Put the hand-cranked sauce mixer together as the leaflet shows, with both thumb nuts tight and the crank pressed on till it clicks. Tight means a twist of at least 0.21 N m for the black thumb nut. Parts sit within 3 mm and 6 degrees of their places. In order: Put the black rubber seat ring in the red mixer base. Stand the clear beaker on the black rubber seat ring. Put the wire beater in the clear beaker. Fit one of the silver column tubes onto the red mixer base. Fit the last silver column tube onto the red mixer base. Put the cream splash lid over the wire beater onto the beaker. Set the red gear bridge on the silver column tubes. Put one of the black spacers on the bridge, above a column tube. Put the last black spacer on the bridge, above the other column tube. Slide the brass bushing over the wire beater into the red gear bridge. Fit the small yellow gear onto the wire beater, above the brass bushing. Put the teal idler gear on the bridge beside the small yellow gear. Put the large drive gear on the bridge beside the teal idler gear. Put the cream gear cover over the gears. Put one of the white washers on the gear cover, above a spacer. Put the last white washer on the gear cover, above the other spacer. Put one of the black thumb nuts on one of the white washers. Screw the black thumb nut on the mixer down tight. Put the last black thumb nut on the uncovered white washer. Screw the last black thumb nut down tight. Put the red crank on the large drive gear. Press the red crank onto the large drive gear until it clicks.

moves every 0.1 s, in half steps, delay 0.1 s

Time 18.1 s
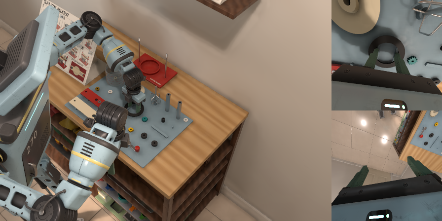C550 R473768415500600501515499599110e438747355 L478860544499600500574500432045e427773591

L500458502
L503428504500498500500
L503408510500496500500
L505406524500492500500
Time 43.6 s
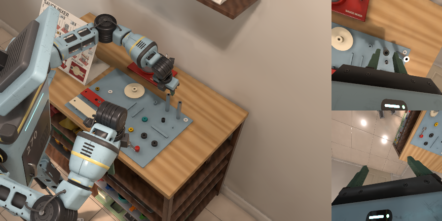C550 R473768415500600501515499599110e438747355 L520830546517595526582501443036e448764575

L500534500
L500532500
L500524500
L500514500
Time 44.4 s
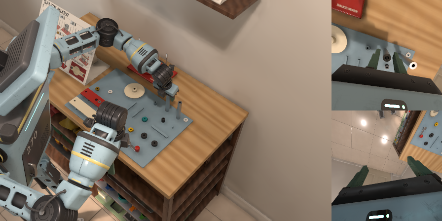C550 R473768415500600501515499599110e438747355 L520840546517595526582501443036e449768574

hold
hold
hold
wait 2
L498462500
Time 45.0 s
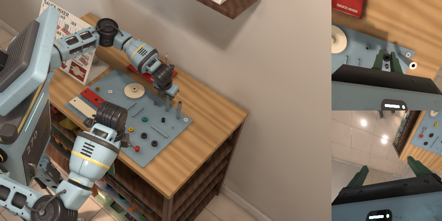C550 R473768415500600501515499599110e438747355 L520840546517595526582501443019e449768574

L497422505500498500500
L489408522500490500500
L478418543500480500500e475466526
L470430565500474500500e464470533
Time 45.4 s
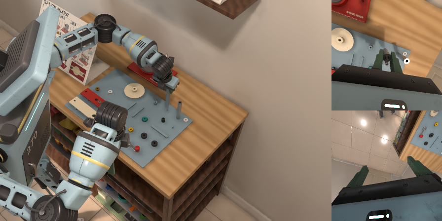C550 R473768415500600501515499599110e438747355 L519826548517595526584500446019e446763576

L464444578500470500500
L459454584500470500500
L458462589500472502500
L459462588500472502500
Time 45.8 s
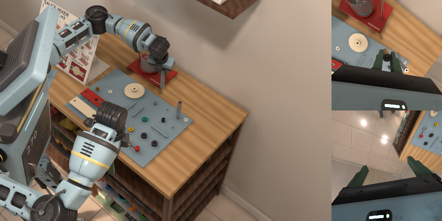C550 R473768415499600501515499599110e438747355 L510812567510595529594500467019e434759587

L459462588500472500500
L458464589500472500500
L458464589500472500500
L459462586500472500500
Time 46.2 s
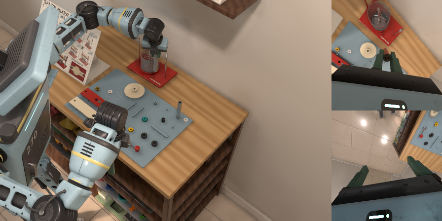C550 R473768415500600501515499599110e438747355 L502805584504595530599500486019e427759592

L459464586500472502500
L459464586502472502500
L458464589502472500500
L458466589500470500500
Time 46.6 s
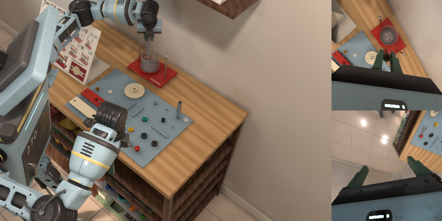C550 R473768415500600501515499599110e438747355 L493797603497595531600501507019e419759596

L457474587500470500500
L466488573502472500500
L475498556502478500500
L486506532500486500500
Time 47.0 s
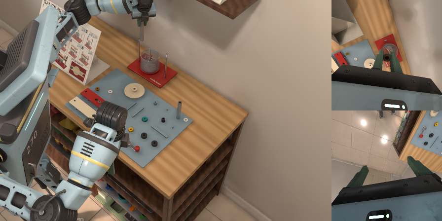C550 R473768415500600501515499599110e438747355 L484791622491595529596500529019e415759598

L494508515500492500500
L499506504
hold
hold
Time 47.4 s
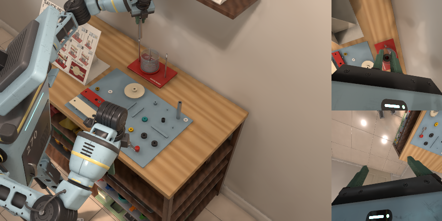C550 R473768415500600501515499599110e438747355 L482793626488595529593500536019e415760598

hold
hold
L494506513
L489510524502500500500
L491512521
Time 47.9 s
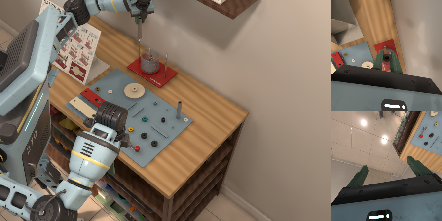C550 R473768415500600501515499599110e438747355 L481794628488595529593500536019e414760598

L497510508
L500510502
L502508500
L500508500
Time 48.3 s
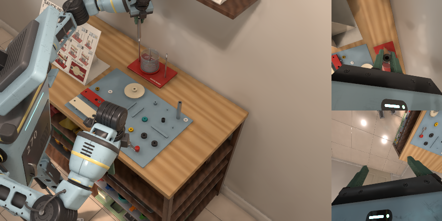C550 R473768415500600501515499599110e438747355 L480796630489595529593500536019e413761598

L500508500
L500506500
hold
hold
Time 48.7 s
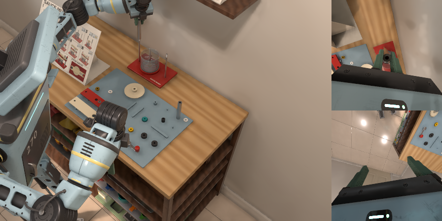C550 R473768415500600501515499599110e438747355 L481798630489595529593500536019e413761599

L500512498
L500524498
L498524500
L498516500
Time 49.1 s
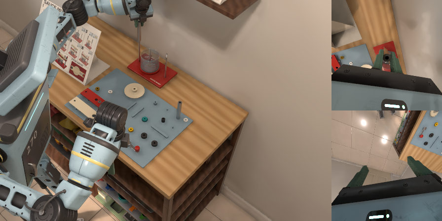C550 R473768415499600501515499599110e438747355 L480802630489595529593500536019e412762599

L500508500
hold
hold
L500532500
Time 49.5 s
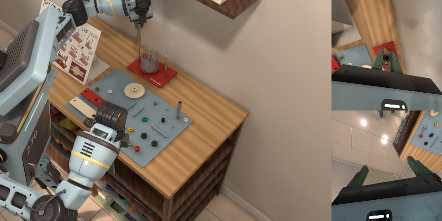C550 R473768415500600501515499599110e438747355 L480803630489595529593500536019e412762599

L500566500
L500580500
L500578500
L500576500
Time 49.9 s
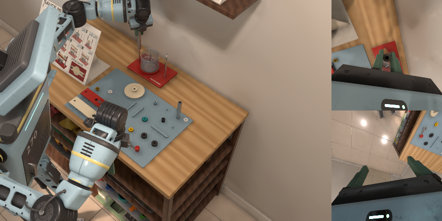C550 R473768415499600501515499599110e438747355 L480817630488595529593500536019e411764599

L500576500
L500576500
L500572500
L500548500
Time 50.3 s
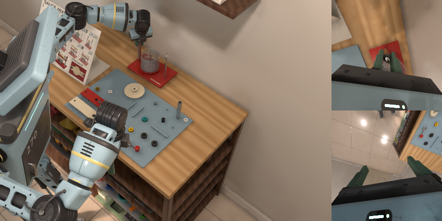C550 R473768415500600501515499599110e438747355 L480834630488595529593500536019e412767599

L500520500
hold
hold
L500502500
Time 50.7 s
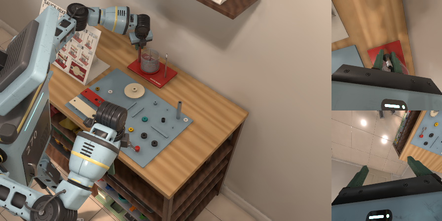C550 R473768415500600501515499599110e438747355 L480838630489595530593500536019e413768598

hold
L500502500498500500517
hold
hold
hold
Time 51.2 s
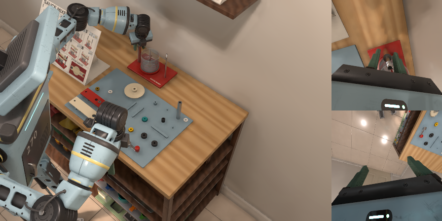C550 R473768415499600501515499599110e438747355 L480838630488595529593500536036e413768598

hold
hold
L500478500
L500456500
L498436500
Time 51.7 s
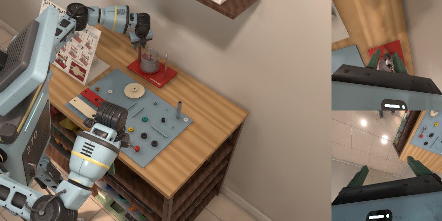C550 R473768415499600501515499599110e438747355 L480835630489595529593500536036e413768599

L498424500
L500420500
L503422495502502502500
L516430472500514502500
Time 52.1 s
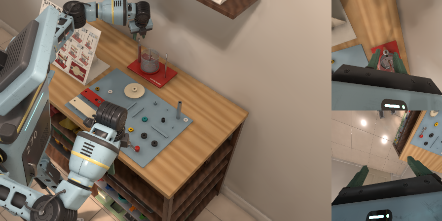C550 R473768415500600501515499599110e438747355 L480818630489595529593500536036e411765599

L531442443500526500500
L542468422500532500500
L548492411500534500500e525490491
L550508408500534502500
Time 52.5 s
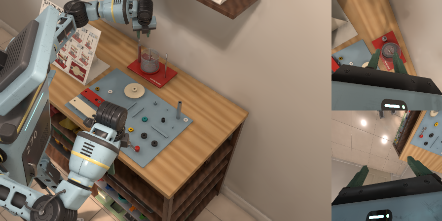C550 R473768415499600501515499599110e438747355 L489809614495595531599500513036e414763598

L552510406500534500500
L550516406500532500500
L550514406500532500500
L552516404500532500500
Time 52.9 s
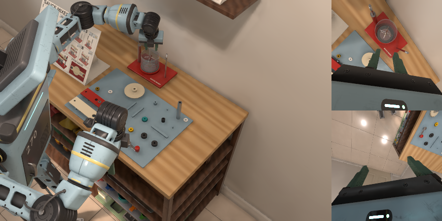C550 R473768415499600501515499599110e438746355 L499811596502595532600501491036e421763595

L552516406498530500500e551494471
L550514406498530500500e552492469
L550512406500530500500e552496465
L550514404500532500500
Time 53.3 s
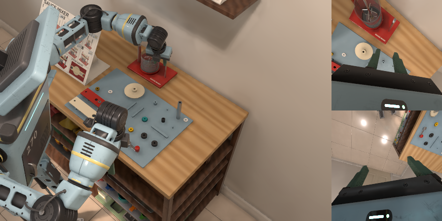C550 R473768415499600501515499599110e438747355 L510814575509595530595501468036e432762589

L552512406500532498500
L552518406500532500500
L552516406500532500500
L550520404498534498500
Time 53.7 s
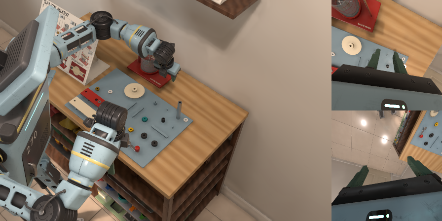C550 R473768415500600501515499599110e438747355 L521818554516595527584501446036e444762579

L546522411498534498500e543504448
L539526428500530500500
L529524448500524500500
L516524470500516500500
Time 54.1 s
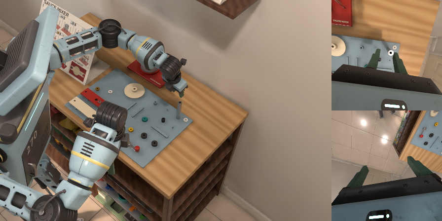C550 R473768415500600501515499599110e438747355 L531824535522595522567501426036e455765565

L508516487500508498500
L501508496
L500502498
hold
